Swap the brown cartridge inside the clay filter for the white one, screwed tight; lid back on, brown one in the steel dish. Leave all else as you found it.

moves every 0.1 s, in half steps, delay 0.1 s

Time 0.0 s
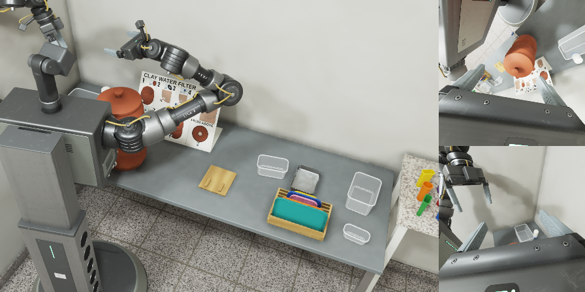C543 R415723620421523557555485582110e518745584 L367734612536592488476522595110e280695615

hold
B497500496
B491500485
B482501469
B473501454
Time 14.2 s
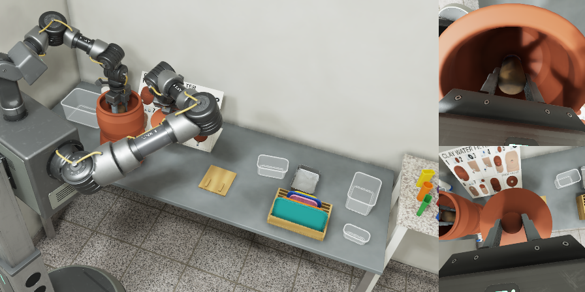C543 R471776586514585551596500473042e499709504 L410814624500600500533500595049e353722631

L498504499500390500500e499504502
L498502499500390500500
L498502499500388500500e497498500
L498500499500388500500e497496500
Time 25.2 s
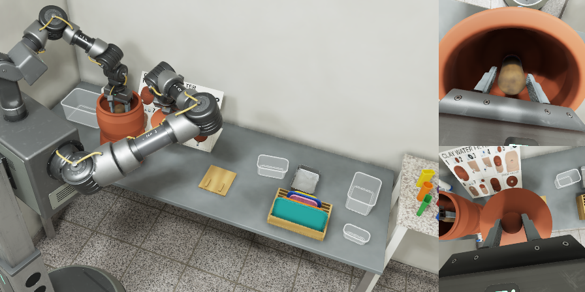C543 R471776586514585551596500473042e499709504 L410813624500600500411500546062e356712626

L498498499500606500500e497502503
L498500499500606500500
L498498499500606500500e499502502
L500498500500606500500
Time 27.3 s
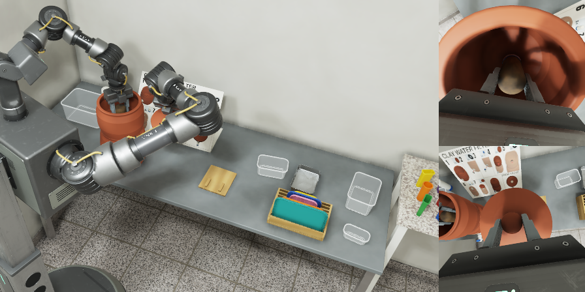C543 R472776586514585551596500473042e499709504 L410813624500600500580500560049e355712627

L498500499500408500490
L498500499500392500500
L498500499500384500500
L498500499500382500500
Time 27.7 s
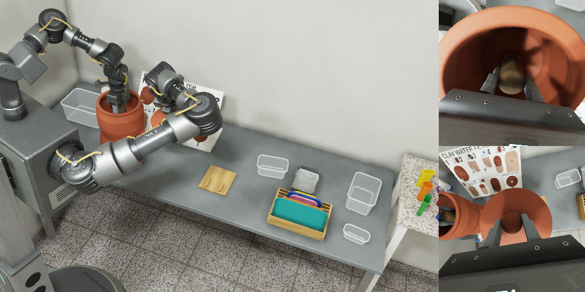C543 R471776586514585551596500473042e499709504 L410813624500600500524500597049e354717629

L498500499500384500500
L498500499500384500500
L498500499500382500500e500502500
L498500499500382500500
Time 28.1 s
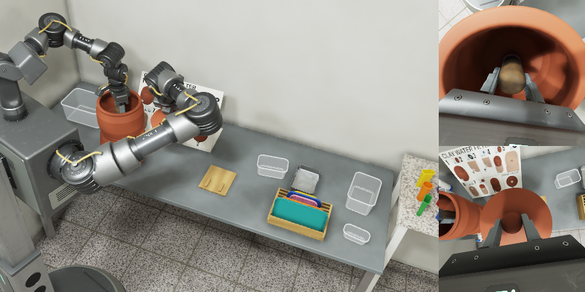C543 R471776586514585551596500473042e499709504 L410813624500600500436500576049e353722631

L498500499500382500500e497496500
L498500499500384500500e500498500
L498500499500384500500e500500500
L498500499500382500500e501498498
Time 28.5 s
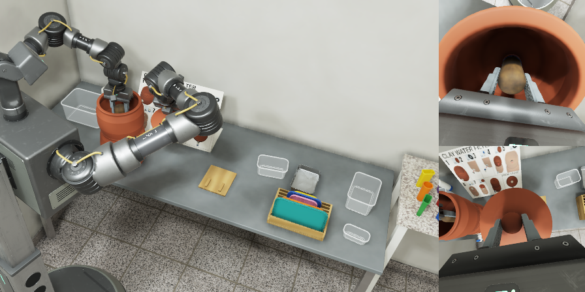C543 R472776586514585551596500473042e499709504 L410813624500600500400500503049e353721631

L498500499500382500500
L498500499500382500500e501496498
L498500499500384500500
L498500499500384500500e501496498
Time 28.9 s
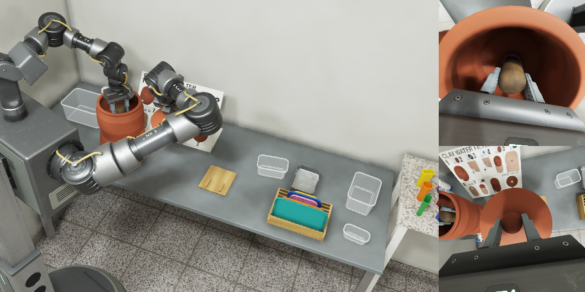C543 R471776586514585551596500473042e499709504 L410813624500600500431500428049e353721631

L498500499500384500500e501498498
L498500499500382500500e500500500
L498500499500384500500e500500500
L498500499500384500500
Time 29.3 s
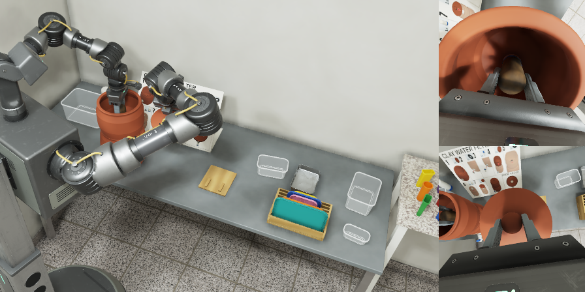C543 R472776586514585551596500473042e499709504 L410813624500600500497500400049e353721631

L498500499500400500500
L498500499500422500500e500512503
L498500499500454500500
hold
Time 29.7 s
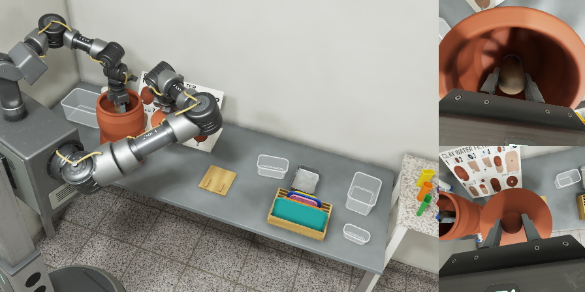C543 R471776586514585551596500473042e499709504 L410813624500600500560500420049e352723632

hold
hold
L498500499500502500514
L498500499500506500500
L498500499500514500500
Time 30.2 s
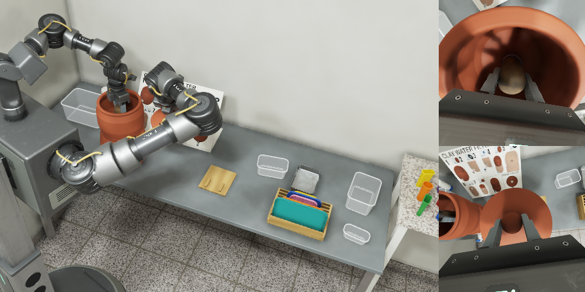C543 R471776586514585551596500473042e499709504 L410813624500600500559500420049e352723632

L498500499500524500500
L500498500500546500500
L500498500500570500500
L498500499500590500500e502480494
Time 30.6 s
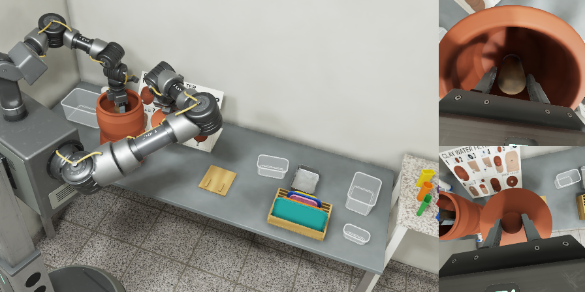C543 R471776586514585551596500473042e499709504 L410813624500600500531500405063e353722631

L498500499500600500500
L500498500500604500500
L500498500500606500500
L498498499500606500500e506476490
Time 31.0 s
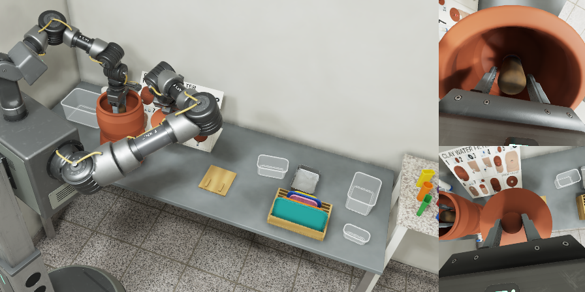C543 R471776586514585551596500473042e499709504 L410813624500600500459500409063e354718630

L498500499500606500500
L498498499500606500500
L498500499500606500500e508476488
L500498500501606498500
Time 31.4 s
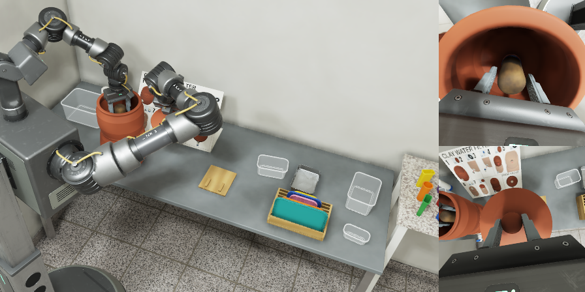C543 R471776586514585551596500473042e499709504 L409813624500600500411499454063e355715628

L500498500500606500500
L498500499500606500500e498496499
L498500499500606500500e496506505
L498500499498606499500
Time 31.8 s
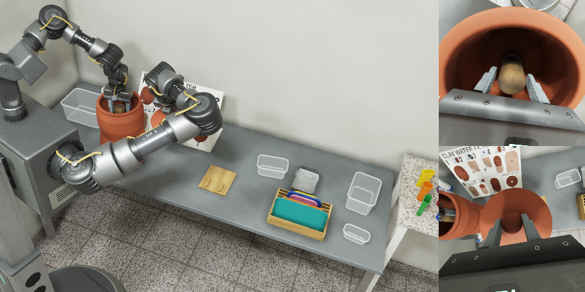C543 R472776586514585551596500473042e499709504 L409813624500600500407500537063e356712626

L499498502500606500500e503496497
L500498500500606500500e499502502
L501500498500606500500
L498500499500608500500e497504503
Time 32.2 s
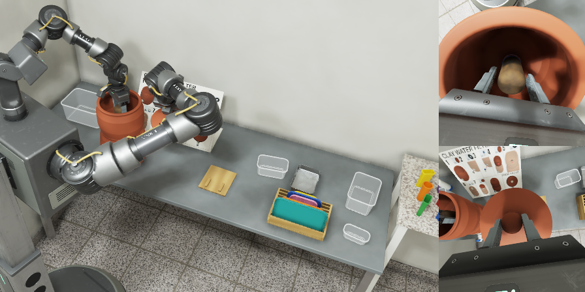C543 R471776586514585551596500473042e499709504 L410813624500600500450500587063e356711626

L498500499500608500500
L498500499498606499500e496502502
L499498502500606500500
L498498499500604500500e499500502
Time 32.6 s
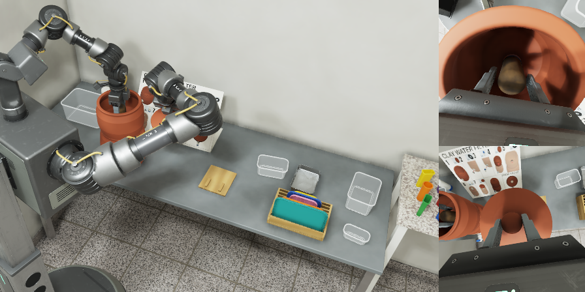C543 R471776586514585551596500473042e499709504 L409813624500600500534500594063e356711626

L500498497500602500500
L498500499500590500500e499500502
L499500502500574500500e496508505
L500500500498544499500
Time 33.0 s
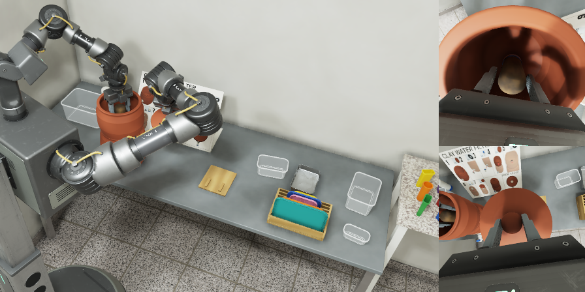C543 R472776586514585551596500473042e499709504 L409813624500600500583500555063e356711626

hold
hold
hold
L498498499502498501460
L497498500500494500460
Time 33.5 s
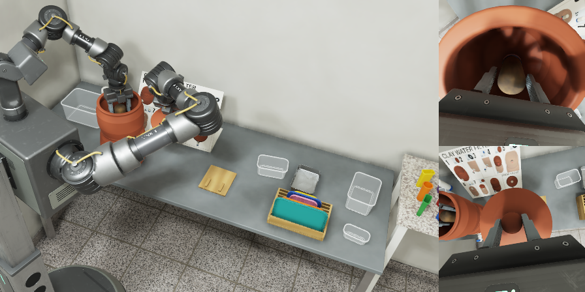C543 R471776586514585551596500473042e499709504 L410813624500600500587500549063e355712627

L497500500500488500460
L498500499500476500460
L498500499500452500490
L498500499500428500490
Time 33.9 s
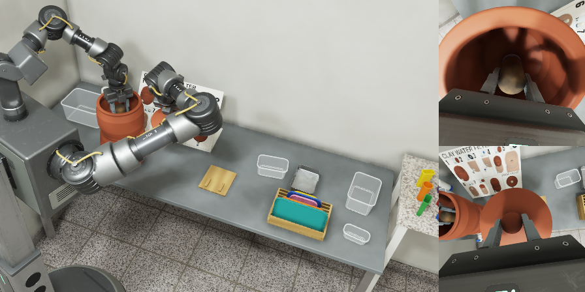C543 R472776586514585551596500473042e499709504 L410813624500600500580500560049e355713627

L498500499500406500490
L498500499500392500500
L498500499500386500500
L498500499500384500500
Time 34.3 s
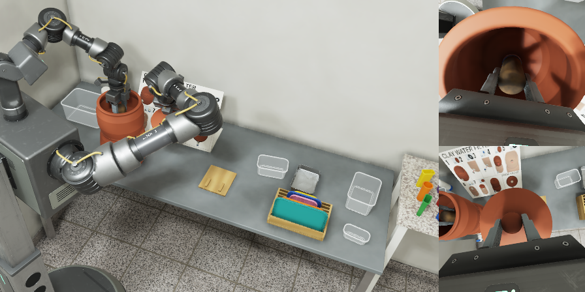C543 R472776586514585551596500473042e499709504 L410813624500600500523500597048e353718630

L498500499500384500500
L498500499500384500500
L498500499500382500500e504502498
L498500499500382500500
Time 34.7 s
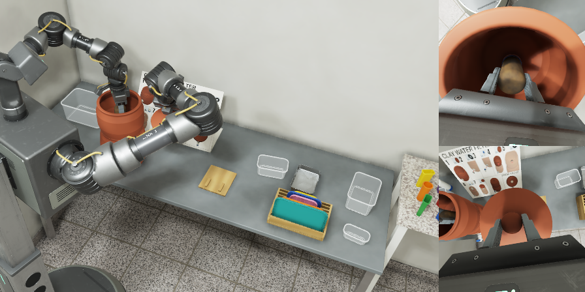C543 R472776586514585551596500473042e499709504 L410813624500600500453500588048e352722631

L498500499500384500500e501496498
L498500499500384500500e501496498
L498500499500384500500
L498500499500384500500e500500500
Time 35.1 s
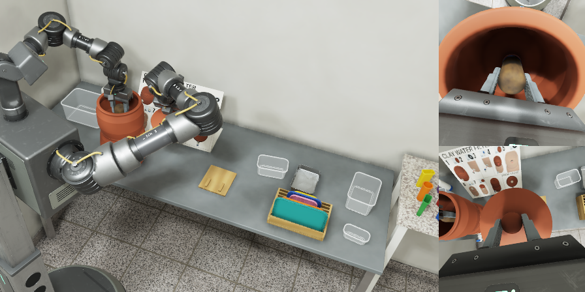C543 R472776586514585551596500473042e499709504 L410812624500600500401500513048e353721631

L498500499500384500500
L498500499500384500500e501496498
L498500499500384500500e500500500
L498500499500382500500e501496498
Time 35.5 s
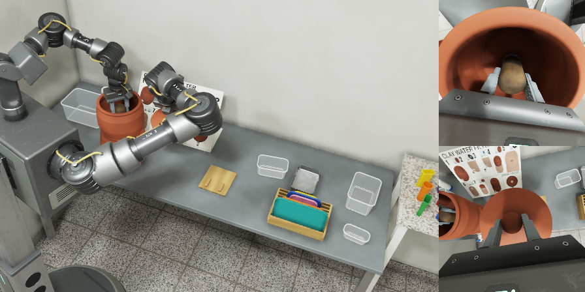C543 R471776586514585551596500473042e499709504 L410812624500600500417500444048e353721631

L498500499500384500500e500500500
L498498499500384500500e496500502
L498498499500382500500e497496500
L498496499500386500500
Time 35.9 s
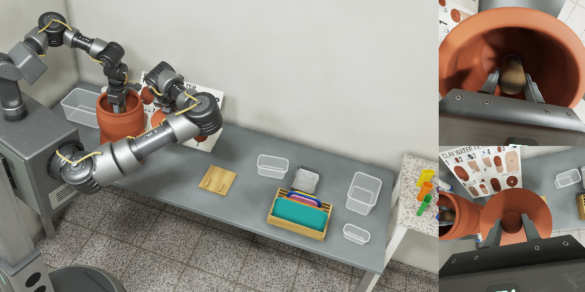C543 R472776586514585551596500473042e499709504 L410812624500600500497500400048e353721631

L498496499500400500500
L498494499500422500500e500500500
L500496500500454500500
L498496499
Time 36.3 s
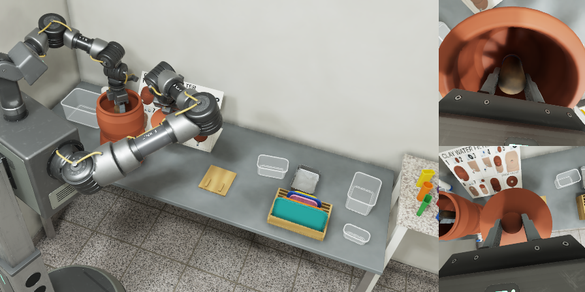C543 R471776586514585551596500473042e499709504 L409812624500600500558500419048e353722631

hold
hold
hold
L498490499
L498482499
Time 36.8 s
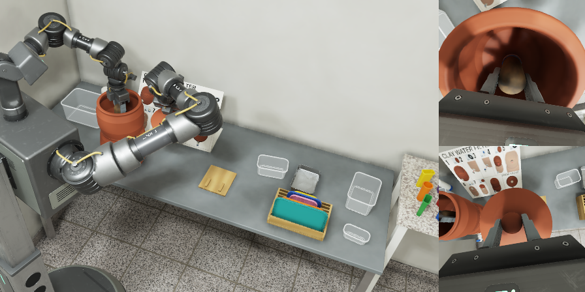C543 R472776586514585551596500473042e499709504 L409812624500600500560500420048e353722631

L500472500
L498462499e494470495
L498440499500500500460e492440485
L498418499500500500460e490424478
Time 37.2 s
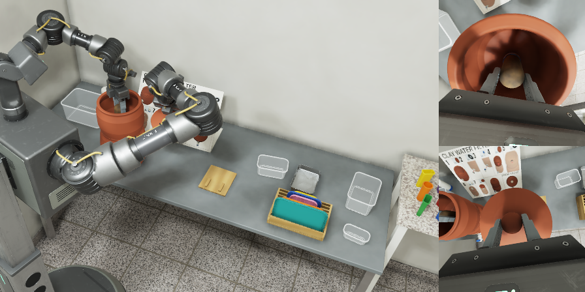C543 R472776586514585551596500473042e499709504 L409805624500600500560500420049e352714630

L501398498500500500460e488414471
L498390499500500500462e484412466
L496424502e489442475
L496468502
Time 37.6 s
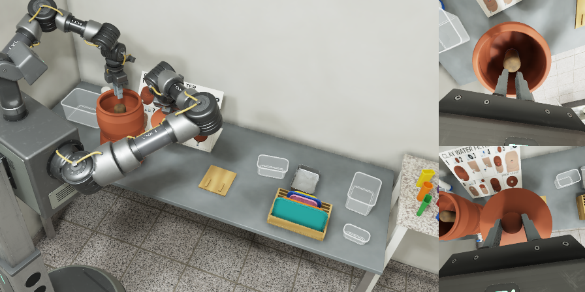C543 R471776586514585551596500473042e499709504 L410785624500600500560500420002e349698624

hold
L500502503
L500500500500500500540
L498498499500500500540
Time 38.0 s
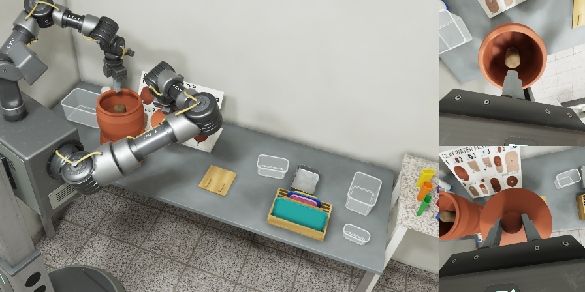C543 R471776586514585551596500473042e499709504 L409783624500600500560500420000e349698624

L497498497500500500540
L498500499500500500540
L498500499500500500540
L500500500500500500529
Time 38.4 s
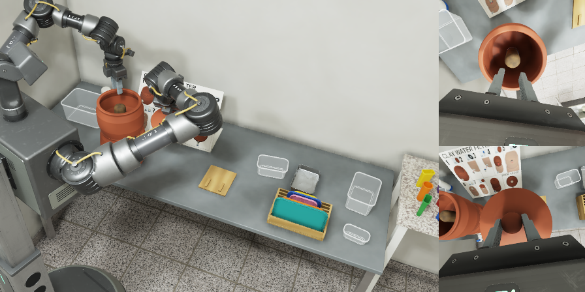C543 R471776586514585551596500473042e499709504 L409783624500600500560500420039e349698624

hold
hold
L498510499500506500500
L500528500500520500500
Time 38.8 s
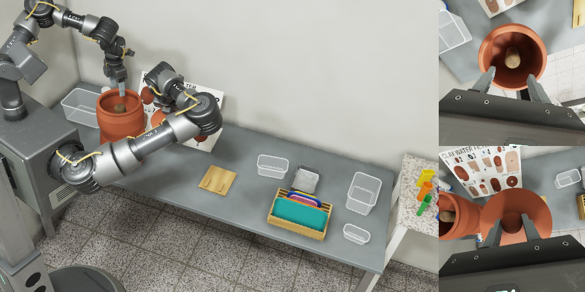C543 R472776586514585551596500473042e499709504 L409783624500600500560500420068e349698624

L499546502500538500500
L500556500500558500500
L500556500500568500500
L498554499500570500500e510518503
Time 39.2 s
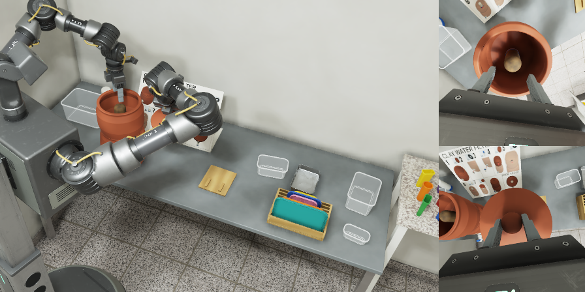C543 R471776586514585551596500473042e499709504 L409793624499600500532500405068e351704625

L498548499501558498500e509514502
L498542499500540500500
L498540499498524499500
L500544500
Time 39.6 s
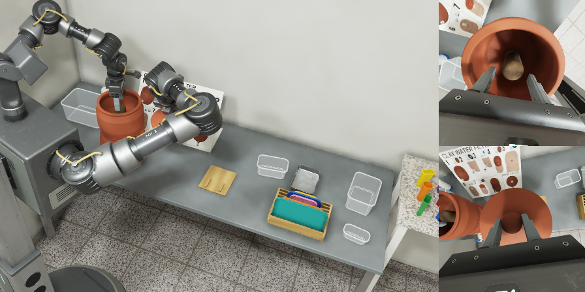C543 R471776586514585551596500473042e499709504 L409802624499600500498500400068e353706626

L500538500
L500520500
hold
hold
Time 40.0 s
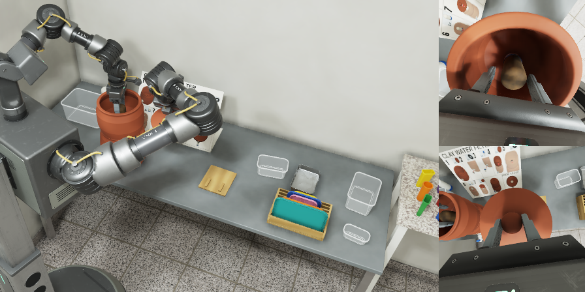C543 R472776586514585551596500473042e499709504 L409810625500600499493499400068e354711627

hold
L498498499500500500460
L498500499500500500460
L498500499500500500460
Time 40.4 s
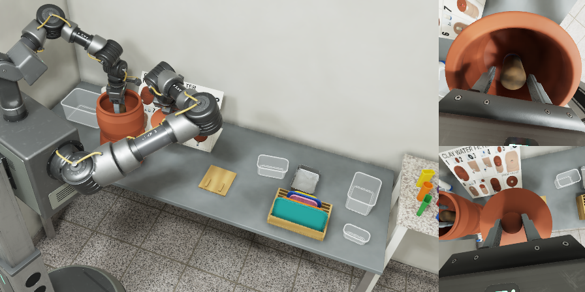C543 R471776586514585551596500473042e499709504 L409809624500600499493499400057e354711627

L499500502502500501460
L499500502502500501490
L499500502501500498490
L499500502501500498490
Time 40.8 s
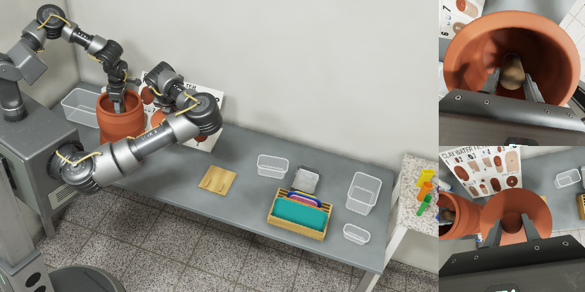C543 R471776586514585551596500473042e499709504 L409809624500600499493499400048e354711627

hold
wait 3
L500498503502488501500
L500496503502476501500
L499496502500466500500
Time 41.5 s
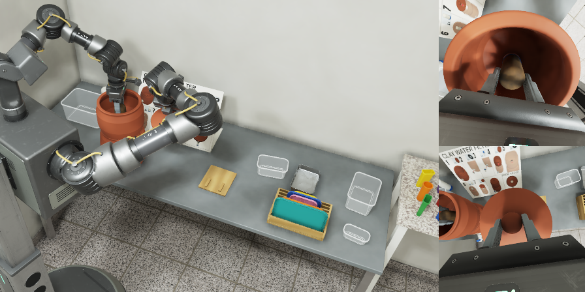C543 R471776586514585551596500473042e499709504 L409809624500600500498499400048e354712627

L500494500501462498500
L498492499500466500500e497498500
L498492499500476500500e498494499
L498492499500488500500
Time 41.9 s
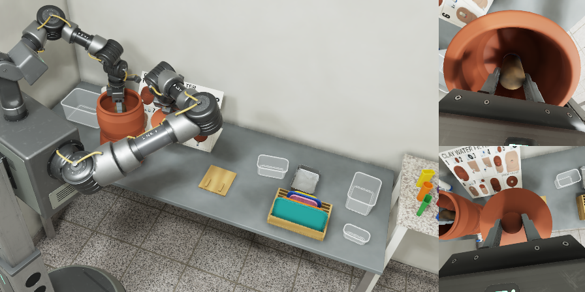C543 R472776586514585551596500473042e499709504 L409809625500600500519500402048e354713628

hold
L500492497500498500500
hold
hold
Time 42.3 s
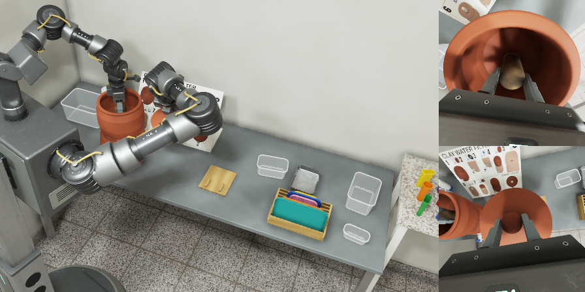C543 R472776586514585551596500473042e499709504 L410809625500600500524500403048e354712628

L497500497500488500500
L498504499500476500500
L498502499500468500500
L498498499500466500500
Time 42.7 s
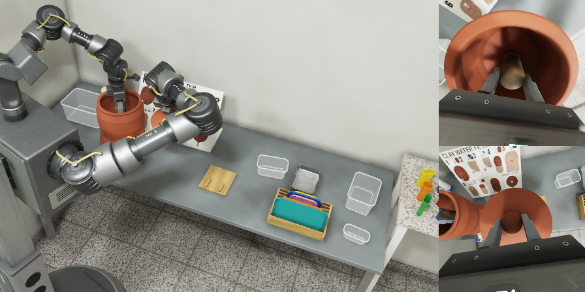C543 R471776586514585551596500473042e499709504 L410809625500600500535500406048e353713628

L498494499500470500500
L498496499500478500500
L498498499500488500500
hold
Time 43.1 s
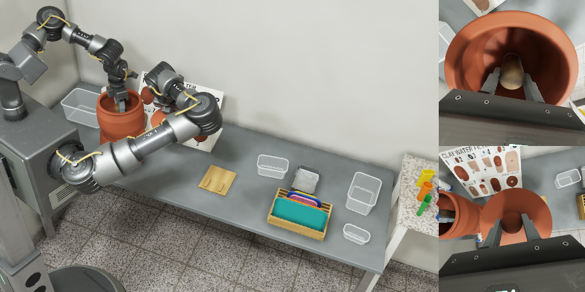C543 R471776586514585551596500473042e499709504 L409809624500600500553500415048e353714629

hold
L498490499
L498482499
L498472499
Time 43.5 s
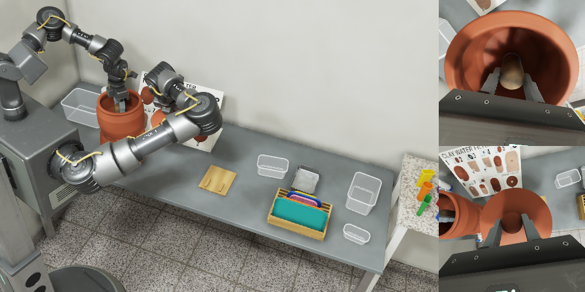C543 R472776586514585551596500473042e499709504 L409808624500600500553500415048e353714629

L498460499
L498438499e489456488
L498418499e487442481
L498398499e485436477
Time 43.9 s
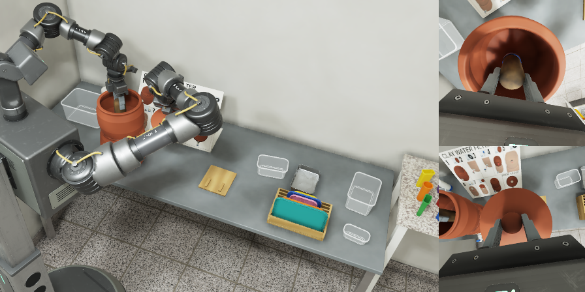C543 R472776586514585551596500473042e499709504 L409798625500600500553500415048e351705626

L498390499e484434473
L494398508e482440474
L488418521500498500500e481444473
L474438549e473452480
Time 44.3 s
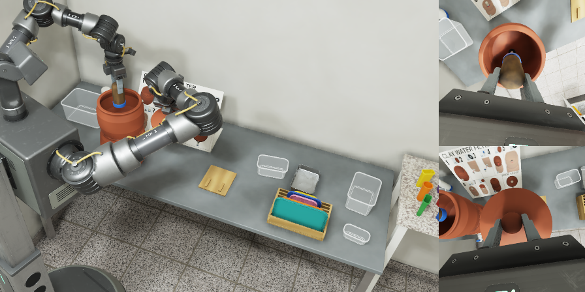C543 R472776586514585551596500473042e499709504 L409777626500600500553500415048e347693621

L459452576500498500500e465466491
L445468595500496500500e464484506
L439482606e468498512
L440492604503496500500e476506513
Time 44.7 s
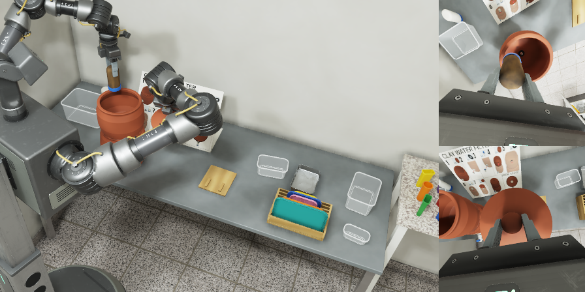C543 R472776586514585551596500473042e499709504 L400768642500600499555499417048e340689621

L448496595503496500500e487508510
L461496574
L472496552
L484496525502498501500
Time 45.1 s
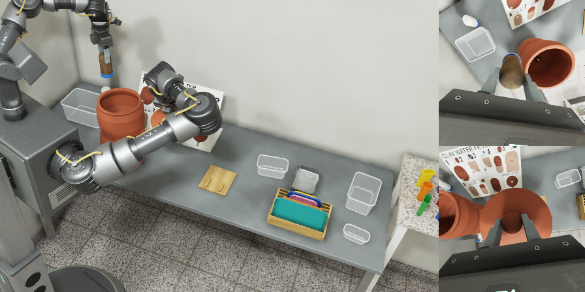C543 R471776586514585551596500473042e499709504 L391768659500600499557499418048e338690623

hold
L498498499500500500500
hold
hold
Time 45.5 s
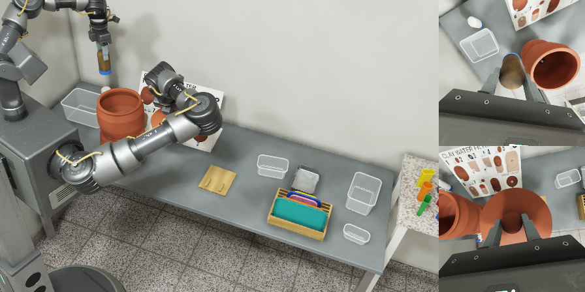C543 R471776586514585551596500473042e499709504 L389768662500600500557500418048e339691623

B500500495
B500500482
L503496497 B500500464
R504498493 B500500449
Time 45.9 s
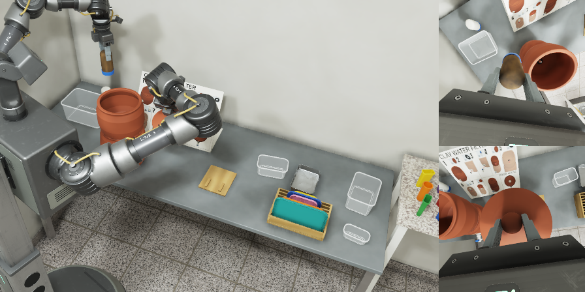C543 R475776580517585550595499468042e499709497 L397768661500600499553499415048e345691624

R506498490 L508496491 B500500441
B500500441
L500496497 B500500449
B500500463
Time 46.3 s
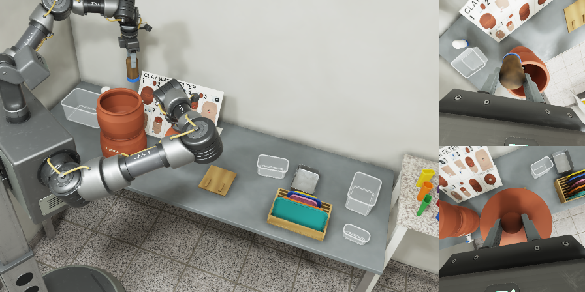C543 R489777559524585547589500454042e498709476 L424768651499600500539500408048e363691624

L490498505 B500500482
B502500494
R495496506 L493500505 B509500493
B517500485
